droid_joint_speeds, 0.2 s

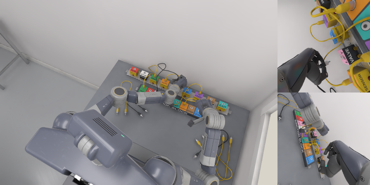R joints 61 54 -52 103 59 -84 -27, 523 -291 227, 23 -14 -96, 76 64 9, 11, tips 17 29 106, 18 65 108, 6 43 74, -10 40 66, -21 39 59. L joints -17 71 -89 34 3 -47 15, 733 -86 135, 74 53 -42, -57 82 4, 3, tips 17 -34 105, 18 -59 109, 6 -46 63, -10 -44 56, -22 -42 51. Torso joints 641. Base. Camera -14 -200 1236, 42 24 -87, 45 -89 -3

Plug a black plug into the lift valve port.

[0.00, 0.00, 0.00, 0.00, 0.00, 0.00, 0.00, 0.89, 0.000, 0.000, 0.000, 0.000, 0.000, 0.000, 0.000, 0.000, 0.000, 0.000, 0.000, 0.000, 0.000, 0.000, 0.000, -0.12, -0.07, 0.01, -0.24, 0.01, 0.10, -0.04, 1.00, 0.000, 0.000, 0.000, 0.000, 0.000, 0.000, 0.000, 0.000, 0.000, 0.000, 0.000, 0.000, 0.000, 0.000, 0.000, 0.000, 0.000, 0.000, 0.00]
